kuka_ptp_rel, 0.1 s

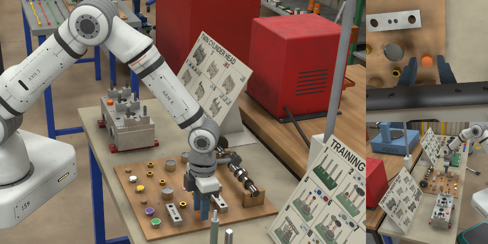R joints -17 40 102 0 39 -31, 583 158 28, 0 0 -100, 73 -68 0, 34. Torso joints 491. Base. Camera 1042 -884 871, -40 80 -46, 89 46 2

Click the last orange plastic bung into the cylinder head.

PTP_REL {A1 0.06, A2 -0.05, A3 0.07, A4 0.02, A5 -0.04, A6 -0.07}
